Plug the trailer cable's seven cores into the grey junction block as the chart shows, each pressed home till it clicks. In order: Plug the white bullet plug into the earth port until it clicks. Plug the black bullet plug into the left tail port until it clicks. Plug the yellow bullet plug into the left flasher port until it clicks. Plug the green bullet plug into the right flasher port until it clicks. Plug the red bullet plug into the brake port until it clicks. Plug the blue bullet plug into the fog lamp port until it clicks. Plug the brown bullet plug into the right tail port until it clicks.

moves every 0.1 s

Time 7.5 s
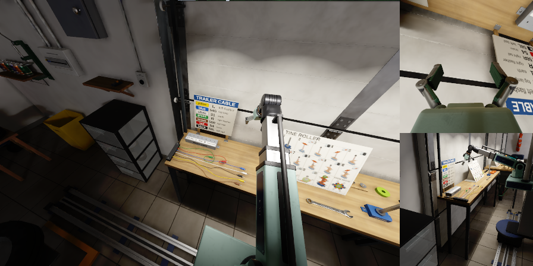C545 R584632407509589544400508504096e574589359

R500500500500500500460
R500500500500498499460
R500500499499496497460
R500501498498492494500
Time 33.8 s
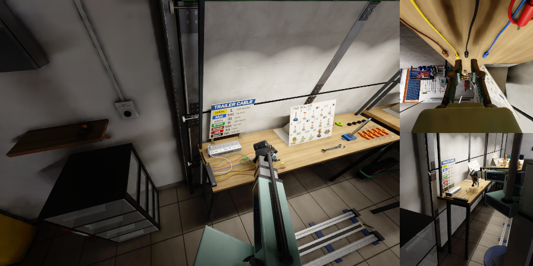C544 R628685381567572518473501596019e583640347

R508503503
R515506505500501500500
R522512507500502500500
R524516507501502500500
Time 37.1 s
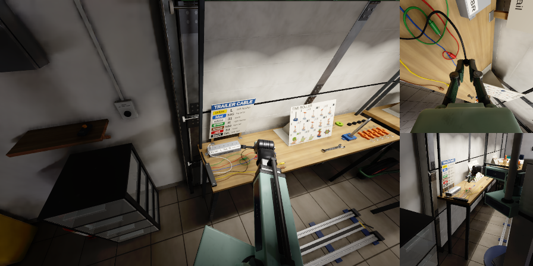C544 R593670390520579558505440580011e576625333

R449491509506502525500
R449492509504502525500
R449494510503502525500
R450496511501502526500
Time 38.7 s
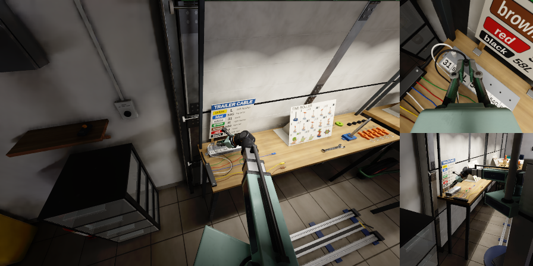C544 R536675404443570543556494583011e565632354

R489513504
R494509502
R497506500499500501500
hold
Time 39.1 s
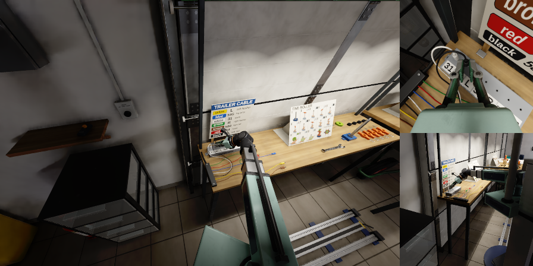C544 R533678405440569540556500583011e565635357

R499502500
hold
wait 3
R500501500
R500502499
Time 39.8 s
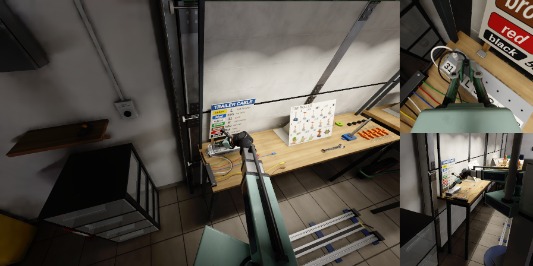C544 R533678405440569540556500583011e564636357

R500504499
R500506499
R500507499
R500508500
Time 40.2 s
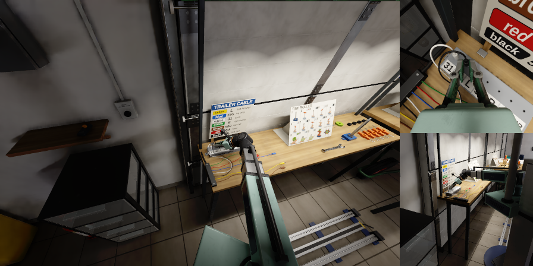C544 R533680404440569540556500583011e564637357

R500508500
R500509501
R500509501
R500509501
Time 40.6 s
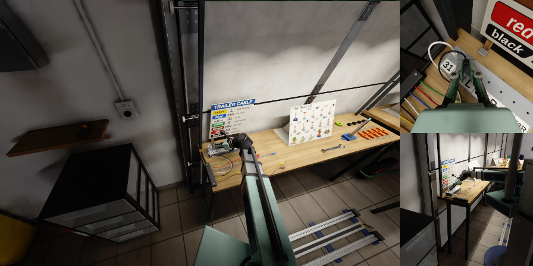C544 R533681404440569541556500583011e565639357

R500510501
R500512501499500499500
hold
hold
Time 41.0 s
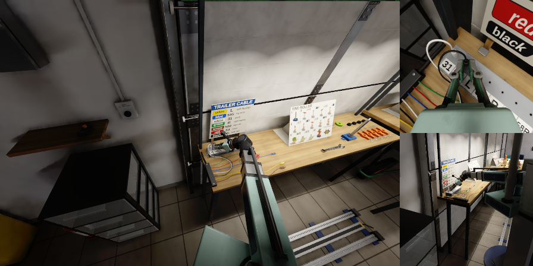C544 R533683405439568541556500583011e565641357

hold
R500504501
R500501501
R500499501
R500498501
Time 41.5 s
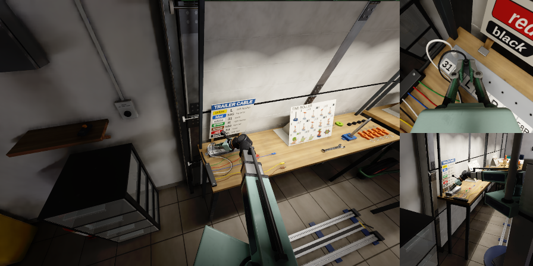C544 R533683404439569540556501583011e565640357

hold
hold
R500498500
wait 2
R500500500500500500500
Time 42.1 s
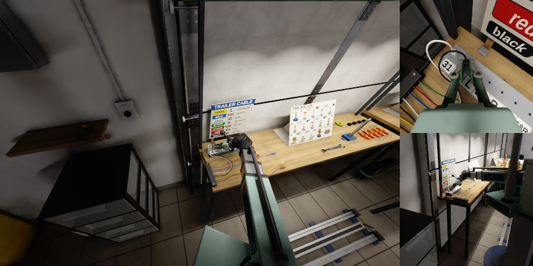C544 R533683404440570540556501583011e564639357

hold
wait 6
R500500500500500500510
R500500500500500500508
hold
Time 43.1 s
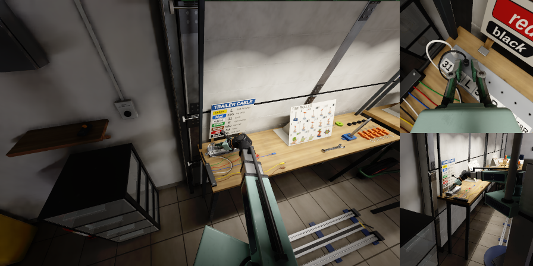C544 R533683404440570540556501583021e564640357

hold
R500499500
R503496499
R506491497501500500500
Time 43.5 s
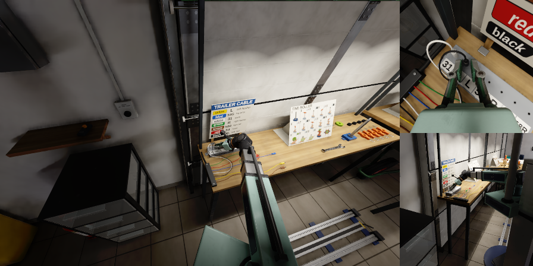C544 R534682404440570540556501583019e564639357

R513487494504500497500
R519485492507500493500
R527484490510501488500
R533484489513501484500
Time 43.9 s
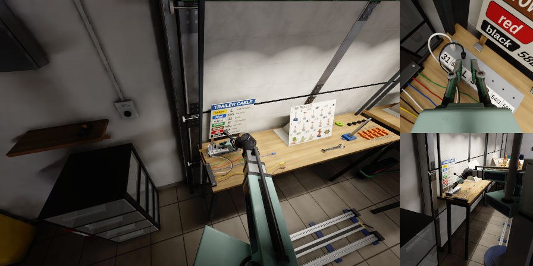C544 R540677402446571545556489582019e567635353

R539485488514500481500
R542488488513500480500
R545491488511500478500
R546493488510500477500
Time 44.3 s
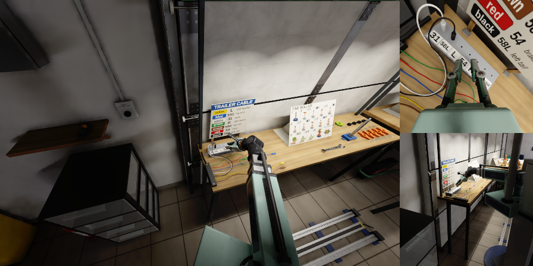C544 R554673398463574556550466579019e570630343

R546495488509499476500
R546496488507499476500
R546497488505498476500
R546498488504498476500
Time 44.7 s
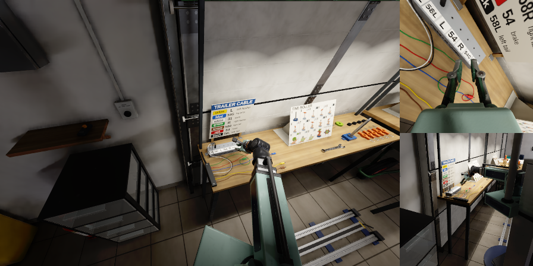C544 R569672394482577561537448577019e573627336

R546500488502498475500
R546501487501498475500
R546502487499498475500
R546503486498498475500
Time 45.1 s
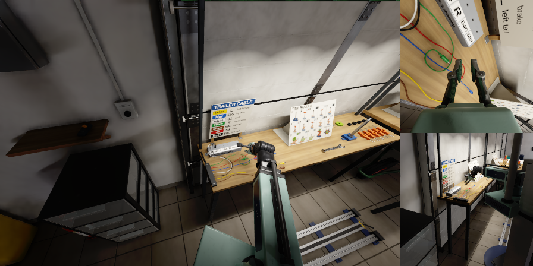C544 R584672390501579562519439577019e576627331

R545504486496498475500
R545505486495498475500
R545506485493498476500
R545507484492498477500
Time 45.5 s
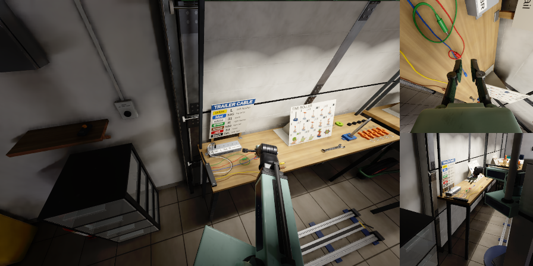C544 R598674385521579557500441581019e578627329

R544507484490498477500
R544508484489498478500
R544510484487498478500
R543511484486498479500
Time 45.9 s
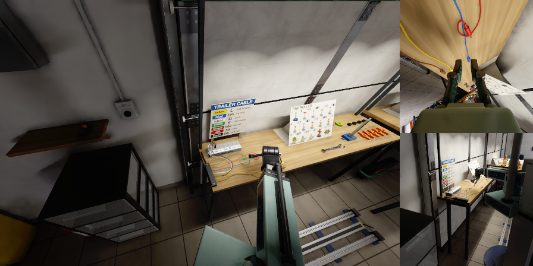C544 R613677380539578549485453587019e582630328

R541512485485499480500
R538513486484499481500
R535514489482499482500
R531513492481499484500
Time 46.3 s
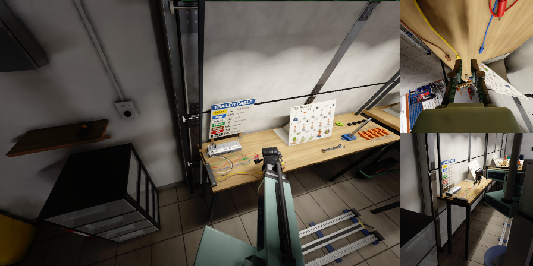C544 R625681376555576535475474593019e585634331

R525512495481500486500
R519511498483500488500
R513508499486500491500
R508505500489500494500
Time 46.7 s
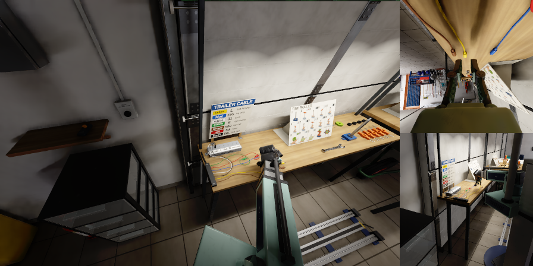C544 R631684375564573522473495596019e586638338

R504503500
R502502501
hold
hold
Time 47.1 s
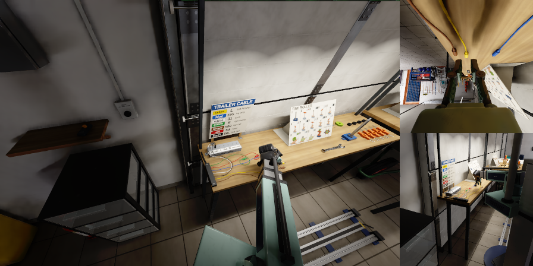C544 R632685375566573519473499596019e586639341

hold
R506502502
R512505504500501499500
R518508506
R520510506
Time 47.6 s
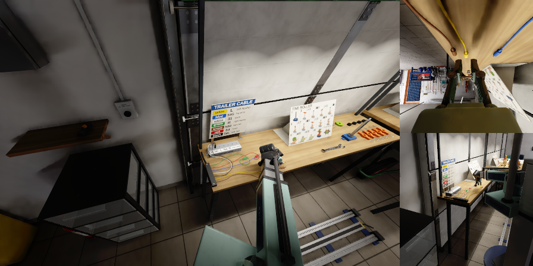C544 R635686376566573518474500596019e589641342

R520513506499501499500
R519516505
R515517504
R511516503
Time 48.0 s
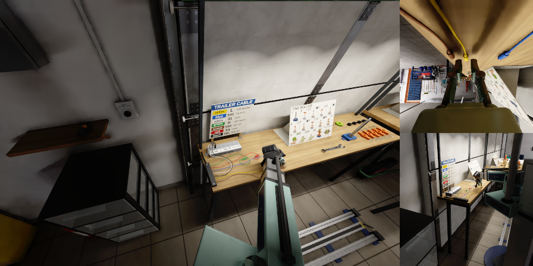C544 R641691378567572517474501597019e594645345

R506512501
R503508501
hold
hold
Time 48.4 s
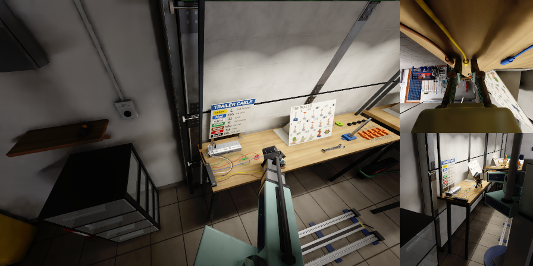C544 R643694378567572517474501597019e595648346

hold
R500502500500500500481
hold
hold
hold
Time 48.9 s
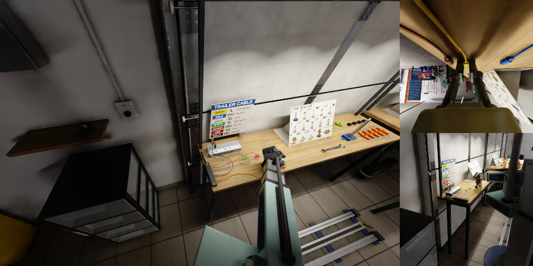C544 R643694378567572518474500597011e595648346

hold
hold
R501501500
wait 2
R500497500502501501500
R498491500504501502500
R493482500509500505500
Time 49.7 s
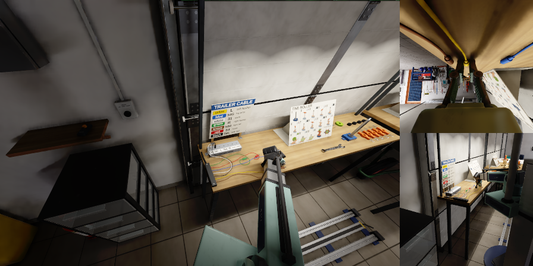C544 R643693378566572518475499597011e595647345

R486475501513500507500
R477471503517500510500
R469471505519501513500
R461472507519501515500
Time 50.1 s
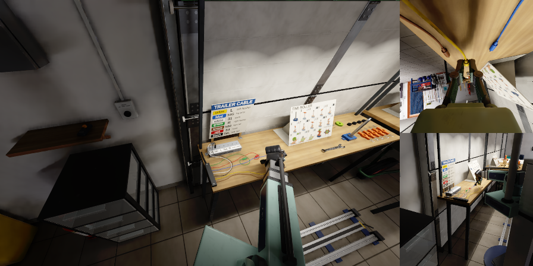C544 R636685379559575530477480595011e593639339

R456473509519501517500
R453476511518501518500
R452479511517501520500
R451482512515502521500
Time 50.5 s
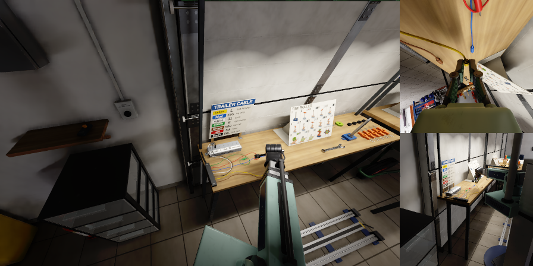C544 R620676382543578546486455588011e586629332

R450483512514502522500
R450485512512502522500
R450487512511502523500
R450489513509502524500
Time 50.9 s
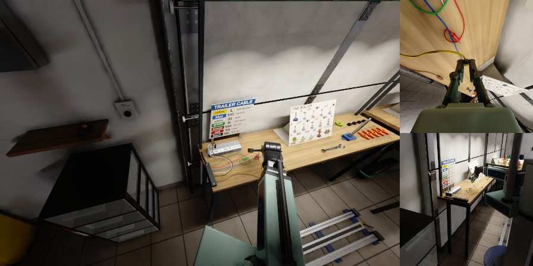C544 R606671386527579555499443582011e582626331

R450490513508503525500
R451491513506503525500
R451492514505502525500
R451494514503502525500
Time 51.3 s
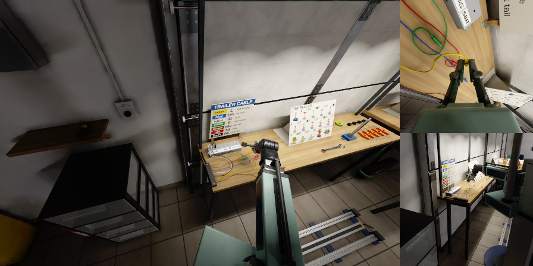C544 R589668390508579561518439577011e578623332

R452496514502502526500
R452497514500502526500
R452499515498502526500
R453501516497502526500
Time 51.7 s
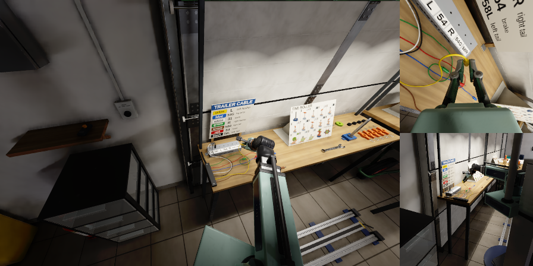C544 R572667395485577561539448576011e574623337

R453503516495501525500
R453504516494501525500
R454506516492501524500
R456509516490501524500
